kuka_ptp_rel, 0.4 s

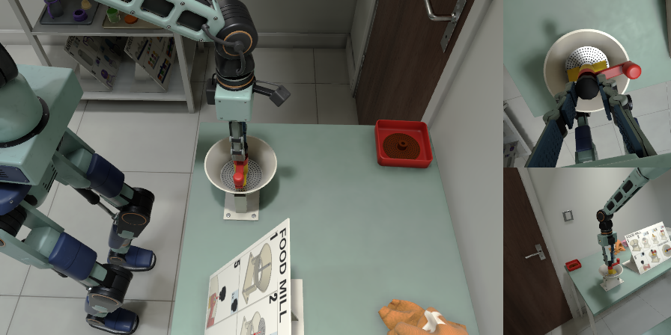R joints 31 31 42 105 -25 53 19, 501 13 187, -1 0 -100, 5 -100 0, 32. Torso joints 383. Camera 614 -530 888, -9 57 -82, 99 14 -2

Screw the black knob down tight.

PTP_REL {A1 -8.94, A2 -3.10, A3 -12.35, A4 0.03, A5 8.47, A6 -2.10, A7 41.04}
GRIP(0.2)
